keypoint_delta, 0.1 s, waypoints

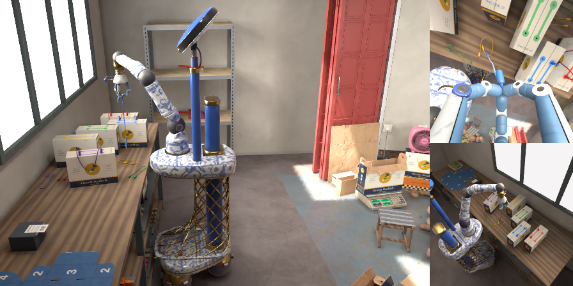R -610 615 2429, -3 100 1, 10 0 100, 2, tips 0 -7 134, 7 6 134, -8 5 130. Base. Camera 1039, 0 36 93, 100 1 0

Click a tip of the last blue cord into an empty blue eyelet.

R499500500503500504502500496t500504497i495495496m500500500 B500500500
